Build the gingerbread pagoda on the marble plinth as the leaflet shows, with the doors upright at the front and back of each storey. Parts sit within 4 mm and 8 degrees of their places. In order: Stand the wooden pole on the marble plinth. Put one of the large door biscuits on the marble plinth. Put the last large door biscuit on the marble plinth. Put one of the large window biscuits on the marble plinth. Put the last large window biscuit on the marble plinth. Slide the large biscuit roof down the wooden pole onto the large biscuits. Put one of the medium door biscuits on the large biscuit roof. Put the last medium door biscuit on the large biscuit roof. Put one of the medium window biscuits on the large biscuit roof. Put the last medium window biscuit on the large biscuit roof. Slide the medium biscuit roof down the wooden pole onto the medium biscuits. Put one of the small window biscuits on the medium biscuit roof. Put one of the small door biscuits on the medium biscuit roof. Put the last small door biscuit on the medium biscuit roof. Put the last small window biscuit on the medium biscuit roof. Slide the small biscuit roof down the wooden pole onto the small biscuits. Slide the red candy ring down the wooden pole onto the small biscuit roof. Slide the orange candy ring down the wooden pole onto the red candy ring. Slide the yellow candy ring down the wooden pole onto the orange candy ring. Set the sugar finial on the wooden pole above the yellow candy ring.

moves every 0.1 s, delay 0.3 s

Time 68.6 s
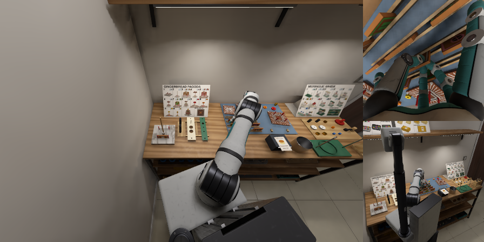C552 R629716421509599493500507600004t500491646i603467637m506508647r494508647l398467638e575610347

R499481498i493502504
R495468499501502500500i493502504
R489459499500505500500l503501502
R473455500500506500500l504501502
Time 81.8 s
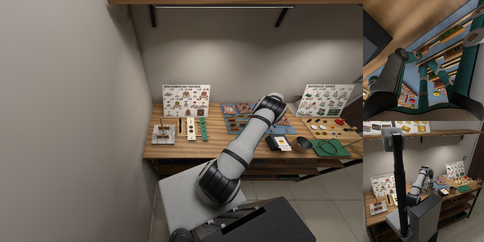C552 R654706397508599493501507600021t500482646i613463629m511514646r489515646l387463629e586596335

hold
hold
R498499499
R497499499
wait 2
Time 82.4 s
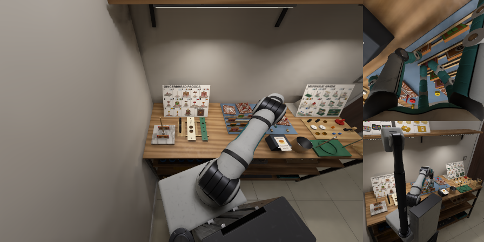C552 R655706397509599493501507600021t500482646i613463629m511514646r489515646l387463629e587597335

hold
R499510498
R499521497501499500500
R500524498
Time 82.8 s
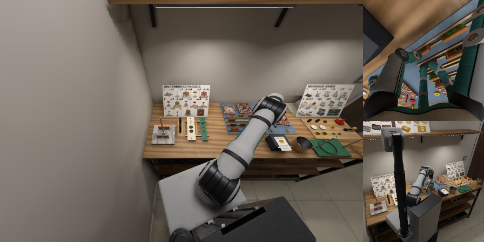C552 R654706397509599493501507600021t500482646i613463629m511514646r489515646l387463629e587597335

R500519499
R499511499500500500500
hold
hold
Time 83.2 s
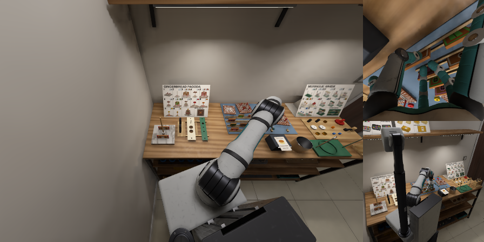C552 R654714397509599493500507600021t500482646i613463629m511514646r489515646l387463629e587601335

hold
Rt500501500m499499500r501499500
Rt500505500m497496500r503496500
hold
Rt500505500m497496500r503496500
Rt500505500m497496500r503496500
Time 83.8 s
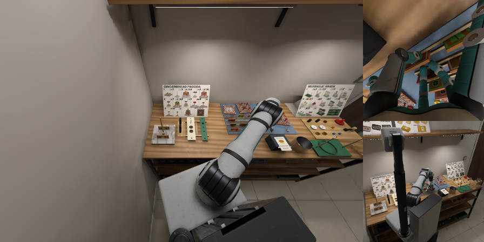C552 R654716397509599493500507600020t500482646i613463629m510514647r489515646l387463629e588604336

Rt500505500m497496500r503496500
Rt500505500m497495500r503496500
Rt500500499m500500499
Rt500508495i499500501m495493495r505494496l502501502
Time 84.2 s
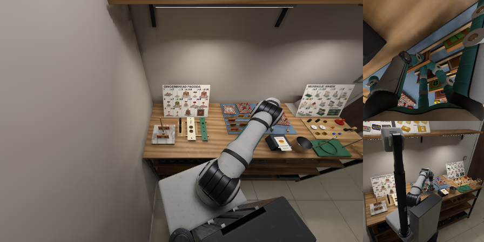C552 R654716397509599493500507600008t500489647i613463629m507510647r492510647l387463629e588604336

Rt500515490i496501503m491488491r508489491l505502504
Rt500521486i493502506m488485488r511486488l506502505
Ri494502505r510487489l506502505
Rt500519488i494502505l506502505
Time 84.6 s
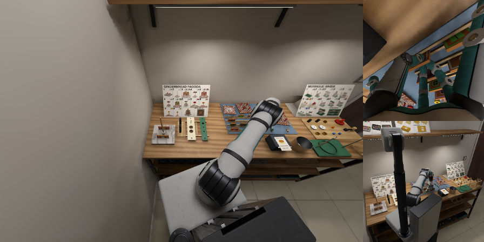C552 R654716397509599493500507600005t500489647i612463630m507508647r494508647l388463630e588604336

Ri494502505l506502505
Ri494502504l506502504
R500498499i494502504l506502504
R500490499l506502504
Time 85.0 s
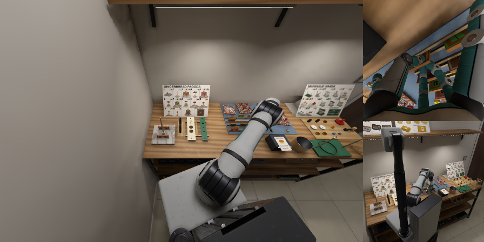C552 R654716397509599493500507600004t500491646i604466636m506508647r494508646l396466636e588604336

R498481498i495502503l507502504
R493468497500499500500
R484460495500498500500
R468459492500497500500i497501502l503501501
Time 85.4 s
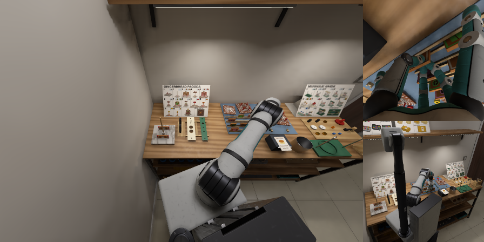C552 R654715397509599493500507600004t500491646i599468640m506508647r494508647l402468641e588603336

R453465489500495500500
R443473487500493499500i498501501l503501501
R439480486500492500500
R436486485500492500500
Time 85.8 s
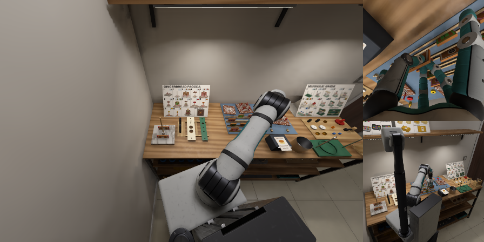C552 R645698394509599494496506600004t500491646i594469643m506508647r494508646l408470644e579580332

R435490485500492500500i499500500
R434493484500491501500
R435494484499490501500i498501501m490485489
R435495484499489500500
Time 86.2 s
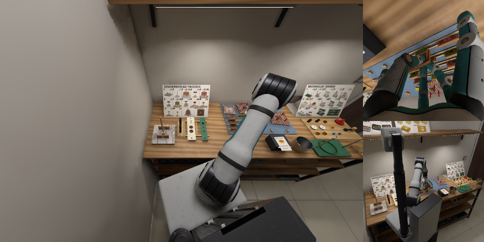C552 R619691389511599496485506599004t500491646i592470644m506508647r494508646l410471645e565561327

R435497485500489500500
R435498484500488501500
R435498484500487501500
R435498483500486501500
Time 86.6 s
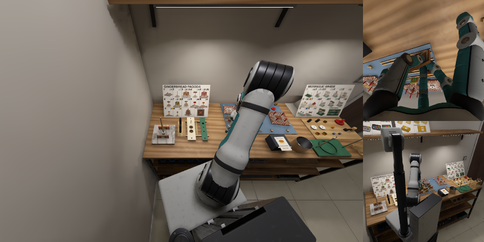C552 R595689384512599497472506596004t500491646i590471645m506508647r494508646l410471645e555553323

R435499483500485500500
R436499483500484500500
R436500483500483501500
R436501483500482501500
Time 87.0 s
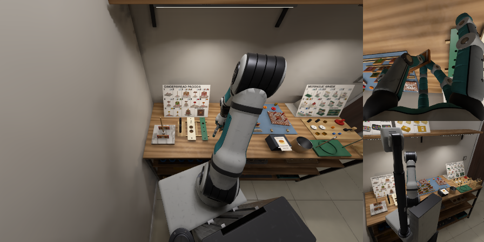C552 R564688376513599500452506588004t500491646i590471645m506508647r494508646l411471645e539545316

R436502483500481501500
R436502483500480501500
R436503482500480501500
R436503483500479501500
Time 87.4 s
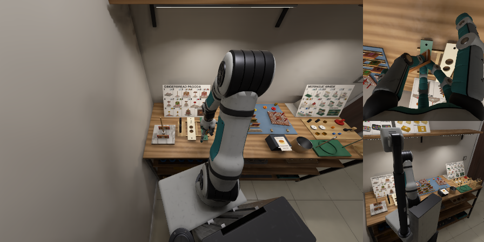C552 R540689370513599503434507575004t500491646i590471645m506508647r494508646l411471645e530542312

R436503483500479501500
R436503483500479501500
R437503483500478502500
R436504484500479502500
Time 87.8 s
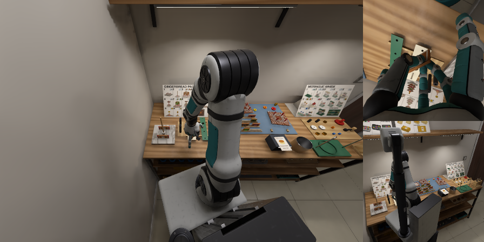C552 R509690362512599508413507549004t500491646i590471645m506508647r494508646l411471645e517541307

R436504485501480501500
R436504485501480501500
R436504486500481502500
R437505491500483502500
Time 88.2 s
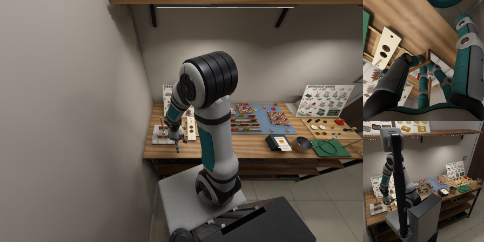C552 R482692355509599511402506520004t500491646i590471645m506508647r494508646l411471645e505543305

R440506499501486501500
R453507516501492501500
R469508532
R486507540500503501500
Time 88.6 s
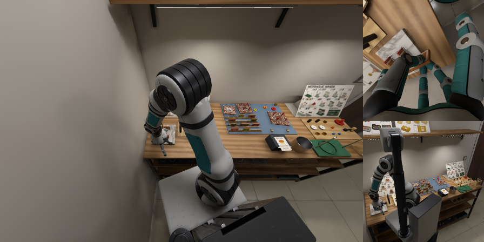C552 R455694350505599514400506494004t500491646i590471645m506508647r494508646l411471645e492548305

R497505541500506501500
R503504537501506501500
R505503534501506501500
R507503531501505501500
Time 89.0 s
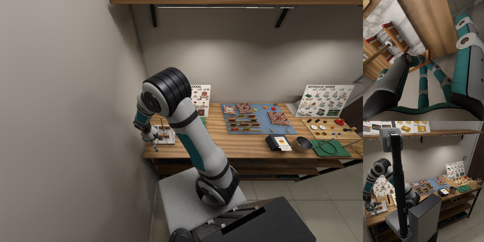C552 R443697363505599514400506492004t500491646i590471645m506508647r494508646l411471645e487555313

R507503528501505500500
R505501517
R503499506
hold
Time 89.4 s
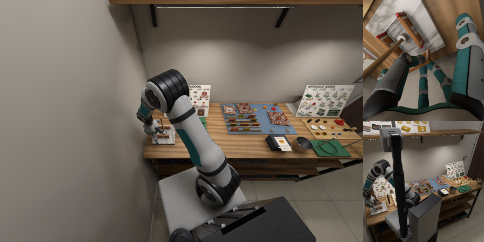C552 R445699376505599514400505499004t500491646i590471645m506508647r494508646l411471645e487559319

R501499499
hold
R503501500
R505502500499500501500
